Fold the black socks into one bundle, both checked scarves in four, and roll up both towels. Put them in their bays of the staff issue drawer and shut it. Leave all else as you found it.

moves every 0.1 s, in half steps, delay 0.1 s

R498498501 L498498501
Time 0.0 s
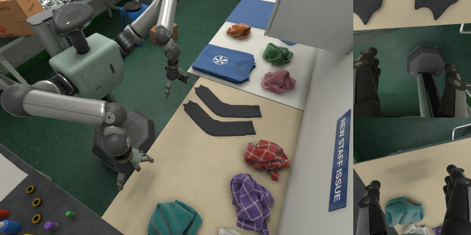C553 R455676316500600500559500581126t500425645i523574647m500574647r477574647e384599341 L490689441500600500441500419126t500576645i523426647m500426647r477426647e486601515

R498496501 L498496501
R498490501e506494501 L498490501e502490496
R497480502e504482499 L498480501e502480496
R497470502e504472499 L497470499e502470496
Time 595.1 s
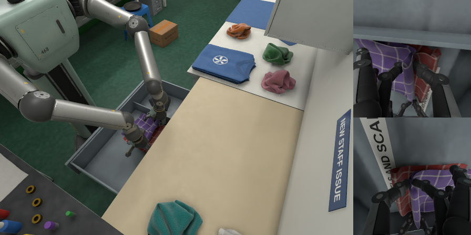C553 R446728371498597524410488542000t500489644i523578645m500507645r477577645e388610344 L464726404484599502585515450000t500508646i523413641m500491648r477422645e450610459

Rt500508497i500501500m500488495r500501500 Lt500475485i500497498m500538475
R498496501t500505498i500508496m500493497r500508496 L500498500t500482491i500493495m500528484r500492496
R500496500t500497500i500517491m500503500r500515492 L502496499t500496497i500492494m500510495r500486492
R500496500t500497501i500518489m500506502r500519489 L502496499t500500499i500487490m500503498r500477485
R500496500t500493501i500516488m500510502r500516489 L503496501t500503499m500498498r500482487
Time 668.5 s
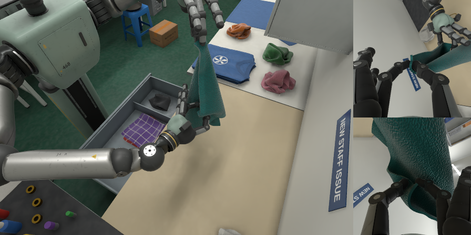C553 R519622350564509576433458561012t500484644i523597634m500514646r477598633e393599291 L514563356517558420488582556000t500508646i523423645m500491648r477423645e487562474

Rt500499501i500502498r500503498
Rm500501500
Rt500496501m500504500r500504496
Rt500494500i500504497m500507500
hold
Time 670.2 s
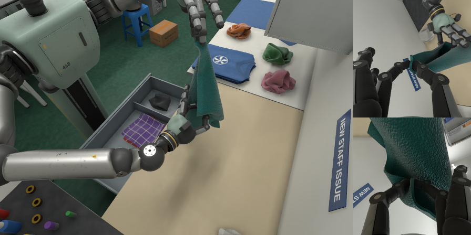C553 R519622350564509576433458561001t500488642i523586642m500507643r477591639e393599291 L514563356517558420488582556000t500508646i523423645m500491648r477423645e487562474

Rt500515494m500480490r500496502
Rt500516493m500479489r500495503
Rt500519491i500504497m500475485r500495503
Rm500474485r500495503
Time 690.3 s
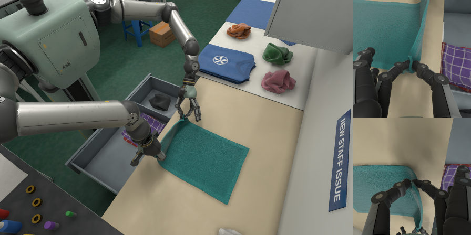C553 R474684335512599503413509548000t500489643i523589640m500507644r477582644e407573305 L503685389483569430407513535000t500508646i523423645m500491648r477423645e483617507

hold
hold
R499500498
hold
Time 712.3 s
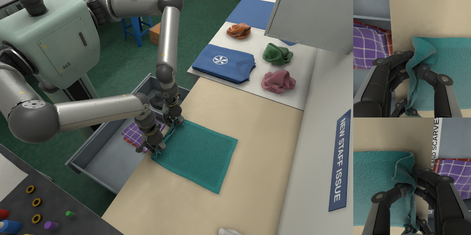C553 R471696352506600500412506547006t500492641i523510645m500516646r477510645e417585312 L490696384504600495588494453004t500509642i523494644m500487646r477494644e490582450

hold
Rt500515492i500492497m500485495
Rt500516492i500491497r500492497 Lr500506498
hold
Rr500491497
R497496499501500502500i500491496m500484494 L499496503t500483491
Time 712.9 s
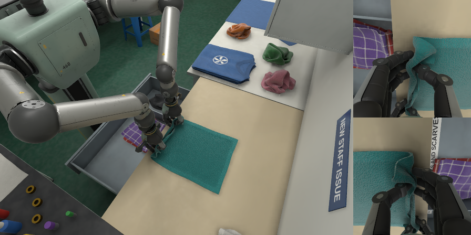C553 R471696352506600500412506547005t500492642i523509646m500515647r477509645e417585312 L490696385503600495588495453004t500509642i523494644m500487646r477495644e490582451

R498492496503500505500 L499492503502500504500i500507497
R500488496503500505500r500491496 L502488504504500507500
R500486496503500505500t500517491i500491496 L502486504504500507500
R500486496504500507500 L502486504503500505500
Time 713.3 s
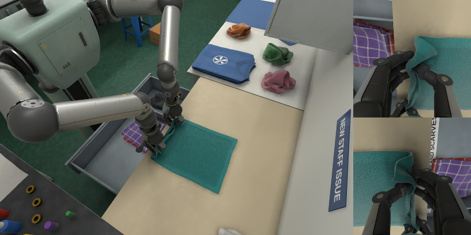C553 R471695352503600501412502547005t500492642i523509646m500515647r477509645e417584312 L490694385500600497588498453004t500509642i523495644m500487646r477494644e490582450

R499486494504500507500 L503486505503500505500
R499486494504500507500 L503484505504500507500
R497486495504500507500 L503486505506500506500r500507497
R498486492502502508500 L504486507506500506500m500515495
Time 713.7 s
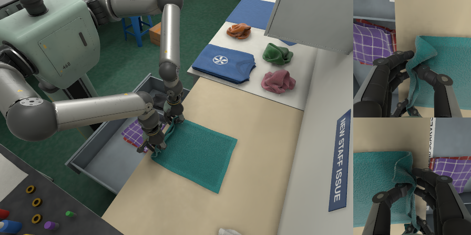C553 R471692352498600505412496547005t500493642i523509646m500515647r477509645e417583313 L490692385495600499588503452004t500509642i523495644m500487646r477494645e490580450

R497486490501502506500 L504486507504498507500
R496490493501500506500 L504488507503498505500
hold
hold
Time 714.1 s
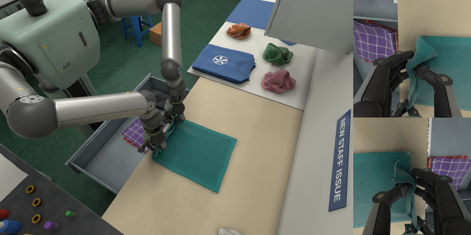C553 R472690351494600507412492547005t500493642i523509646m500515647r477509645e418582313 L490689385491600501588508453004t500509642i523495644m500487647r477494645e489579449

L504498507
hold
R495500496501500502500 L501500506503500501500
R497502499503500505500 L499502503505500504500
R500504500503502510500 L498502501506500508500
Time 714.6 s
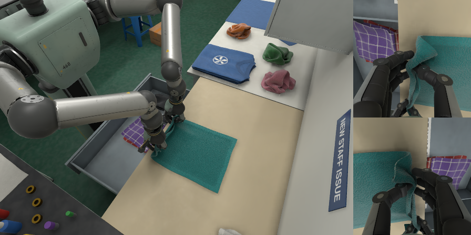C553 R472690351493599508412490546005t500493642i523509646m500515647r477509645e418582314 L490689385490599502587510452004t500509642i523495644m500487647r477494645e489579449

R500506500504500512500 L498504501506500511500
R498506501507500512500 L498506501507500512500
R498506501508500514500 L498506501508500514500
R497510499508500516500 L498508501508500516500
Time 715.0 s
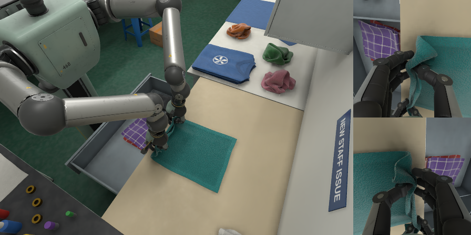C553 R472691352484598512413481546005t500493642i523509646m500516647r477509645e421584317 L490691385482598507586519453004t500509642i523495644m500487647r477494645e488581445

R497512499509500518500 L501510502508500516500
R497514499509500518500 L499514503508500516500
R497516499508500516500 L499514503508500516500
R496512500507500512500 L498510501507498512500
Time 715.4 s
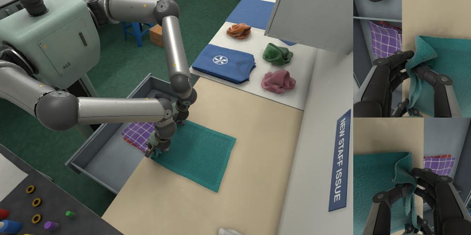C553 R472694352472594518416467544005t500494641i523509646m500516647r477509645e425588323 L490694385470595513583532454004t500508642i523495644m500487647r477494645e486586438

L498504501
R498500501 L499500503501500502500
L497498504
R497500499
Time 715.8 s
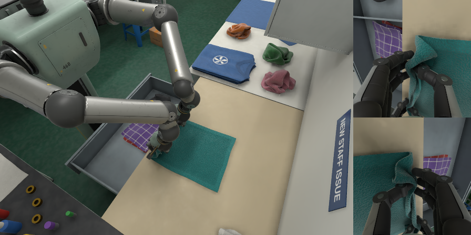C553 R472695352469593520418463543004t500494641i523509646m500516647r477509645e428591326 L490695385466593515581537455004t500508642i523495644m500487647r477494645e485588434

Rt500513494i500492497m500485495r500492497 Lt500486494i500505498m500514495r500506498
R497500499500500504500t500510495i500494497m500486495r500494497 L500498500501500502500t500489495i500504498m500512495r500504498
R499498498501500506500t500509496m500487495 L502498499502500504500t500490496i500503499m500512496r500503499
R499498498501500502500t500504499i500497499m500490497r500497499 L503498501t500495498i500501500m500509497r500501499
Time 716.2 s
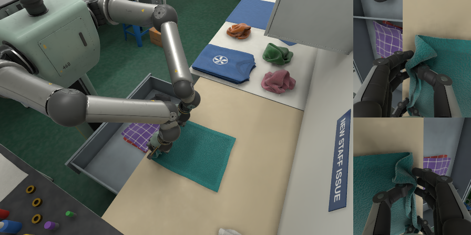C553 R472695352467592520418461543005t500494642i523509646m500516648r477509646e428591328 L490694385465592516581538456004t500508642i523494645m500486647r477494645e485588433

R499496498t500495502i500502500m500495498r500502500 L501498502t500503501i500495501m500503498r500495501
R499496498499500498500t500490503i500505501m500498499r500505501 L500496500499500498500t500508503i500492502m500499499r500492502
R500496500498500496500t500491503 L500496500498500496500m500501499
Rt500490502i500506500m500500498r500506500 L501496502t500510502i500491501m500497499r500491501
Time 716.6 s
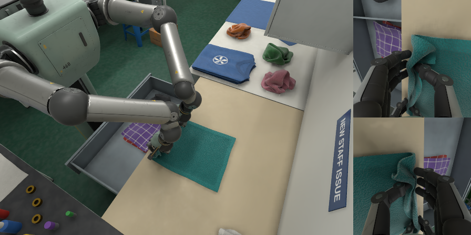C553 R473695351467592520418461543011t500487644i523513647m500516648r477513646e429591329 L491694384465592516581538455010t500513644i523488646m500486647r477488646e484589432

R500496500i500503500m500499498r500503500 L500496500499500498500t500506501i500497500m500499499r500497500
R502498499t500491501i500504500m500503499r500504500 L502496499t500506500i500495500m500496500r500496500
R504496498499500498500t500498500i500502500m500502500r500502500 L504496498t500501500i500499500m500498501r500499500
R504496498t500498500i500504500m500505501r500504500 L504496498t500503500i500496500m500495501r500496500
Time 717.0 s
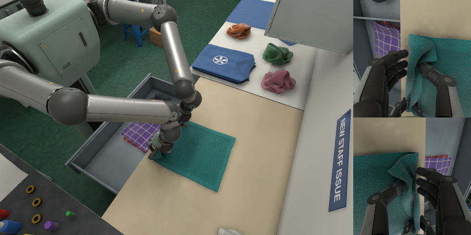C553 R473694351468593520418462543020t500479645i523517647m500517646r477517647e429591328 L491694384466593515581537455019t500520645i523483647m500483646r477483647e484588433

R503496496 L504496498t500501500i500498500m500498500r500498500
R503498496t500497500i500504500m500505500r500504500 L504496498499500498500t500504500i500496500m500496500r500496500
R504496498t500499500i500502500m500502500r500502500 L504496498t500501500i500499500m500499500r500499500
R502496499t500496500i500504500m500504500r500504500 L504496498t500504500i500496500m500496500r500496500
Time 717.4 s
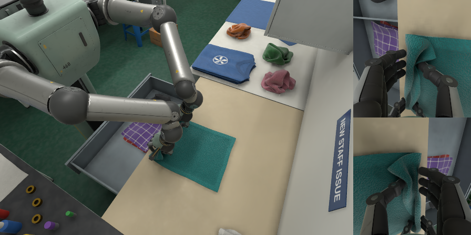C553 R475694350469593520418463543026t500477645i523521647m500521647r477521647e429591329 L493693383467593515582537455025t500522645i523480647m500480647r477479647e484588432

R504496498t500498500i500501500m500501500r500501500 L504496498t500501500i500499500m500499500r500499500
R504496498t500495500i500504500m500504500r500504500 L502496499t500504500i500496500m500496500r500496500
R504496498t500498500i500501500m500501500r500501500 L502498499t500501500i500499500m500499500r500499500
R503496496t500496500i500504500m500504500r500504500 L504496498t500504500i500496500m500496500r500496500
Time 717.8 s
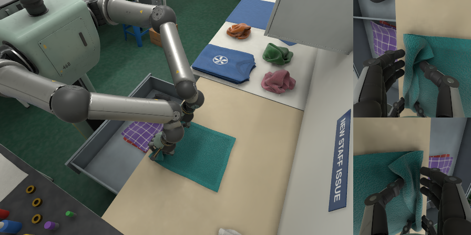C553 R476693349469593520418463543032t500474645i523524647m500524647r477524647e430591330 L494693383467593515582537455030t500525645i523477647m500477647r477477647e483588431

R501498497 L504496498t500504500i500496500m500496500r500496500
Rm500503500r500503500
hold
hold
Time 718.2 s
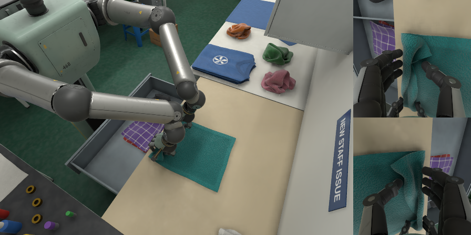C553 R477693349469593520418463543038t500471645i523527647m500527647r477528647e430591331 L495693382467593515582536455038t500529645i523473647m500473647r477473647e483588429

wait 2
R502498499498500496500 L500498500499500498500i500501500m500501500r500501500
R505498497497500495500t500499500i500501500m500501500r500501500 L504498498498500496500i500499500m500499500r500500499
R504496495t500498500i500502500m500502500 L507498496497500495500t500502500i500498500m500498500r500498500
R504496495498500496500t500499500i500501500m500501500 L507498496497500495500t500501500i500499500m500499500r500499500
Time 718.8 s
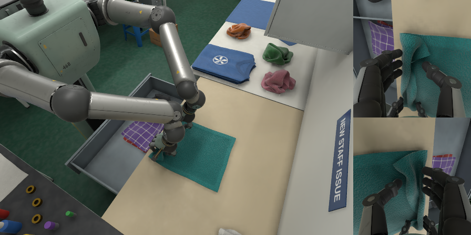C553 R478693348471594519417465544039t500471645i523528647m500528647r477528647e430591331 L496693382468594514582535455039t500529645i523472647m500473647r477473647e483588430

R505498497497500495500t500498500i500502500m500502500r500502500 L506498499497498495500t500502500i500498500m500498500r500498500
R505498497497500495500i500501500m500501500r500501500 L505498497t500501500i500500499m500500499r500499500
R505498497498500496500t500498500i500502500m500502500r500502500 L507498496498500496500t500502500i500498500m500498500r500498500
R507498496498500496500i500501500m500501500r500501500 L505498497498502496500t500501500i500499500m500499500r500499500
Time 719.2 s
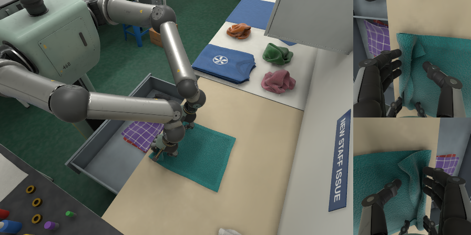C553 R480693347474595517416469544043t500469645i523529647m500530647r477529647e430590330 L498693381471595512583532455042t500531645i523471647m500471647r477471647e483588431

R506498494498500496500t500498500i500502500m500502500r500502500 L505498497498500496500t500502499i500498500m500498500r500498500
R504498495498500496500i500501500m500501500r500501500 L505498497498500496500i500499500m500499500r500499500
R505498497498500496500t500498500i500502500m500502500r500502500 L505498497498500496500t500502500i500498500m500498500r500498500
R505498497497500495500m500501500 L507498496497500495500t500502500
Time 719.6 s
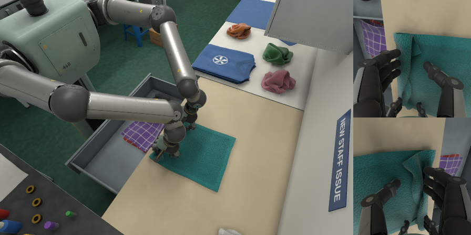C553 R482693346476596516415471544046t500468645i523531647m500531647r477531647e430590330 L500693380473596511584529454045t500532645i523470647m500470647r477469647e483588430

R505498497497502495500 L507498496497500495500
R506498494496502493500m500501500 L505498497496500493500i500499500m500499500r500499500
R507498496496500493500 L505498497496500493500i500499500
R505498497496500493500 L508498498496500493500
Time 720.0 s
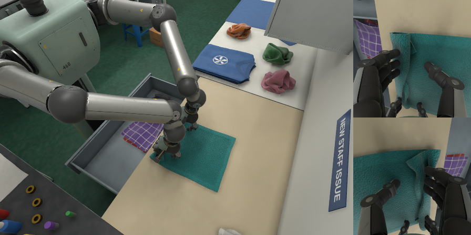C553 R484693345480597514414476546048t500467645i523532647m500532647r477532647e429590329 L502693378478597509585524453048t500534645i523468647m500468647r477468647e484587431

R505498497496500493500 L508498498496500493500
R506498494496500493500t500499500i500501500r500501500 L505498497496500493500t500501500i500499500m500499500r500499500
R505498497496500493500 L505500497496500493500
R505498497496500493500 L505500497496498493500
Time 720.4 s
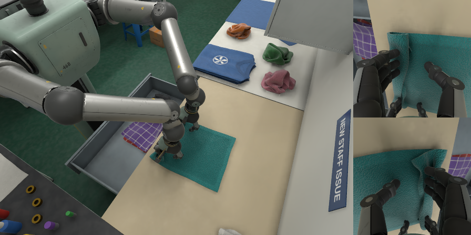C553 R486693344485598511413482546048t500466645i523532647m500532647r477532647e428589327 L504693377482598506586518453049t500534645i523468647m500468647r477468647e484586433

R507498496496500493500 L507498496496498493500
R507500496497500495500 L507498496496500493500
R503500496498500496500
hold
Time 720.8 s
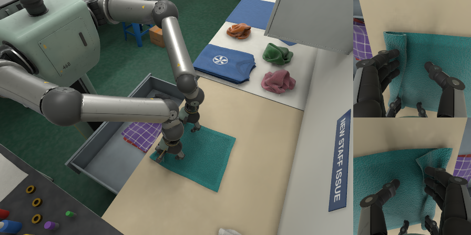C553 R488693343489599509413486547049t500466645i523533647m500532647r477533647e427588326 L506693376487599504587513453049t500534645i523467647m500467647r477467647e485586435

hold
hold
R496486502t500497500i500503500m500503500r500503500
R496474500t500493500i500506500m500507500r500506500
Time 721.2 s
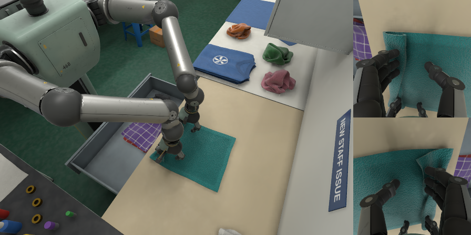C553 R488693343490599509412487547049t500466645i523533647m500532647r477533647e427588326 L506693376487599504587513453049t500534645i523467647m500467647r477467647e485586435

R493470499t500490500i500509500m500510500r500509500
R493474499t500488500i500511500m500511500r500511500
R492480498t500488500i500512500m500511500r500512500
R490484498499500498500t500488500i500512500m500511500r500512500
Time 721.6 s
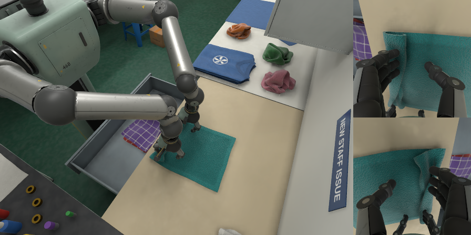C553 R487688343490599509412487547069t500456645i523543647m500543647r477543647e426585324 L506693376487599504587513453049t500534645i523467647m500467647r477467647e485586435

R490490498498500496500
R488494499497500495500
R484496500496500493500
R482496500496500493500
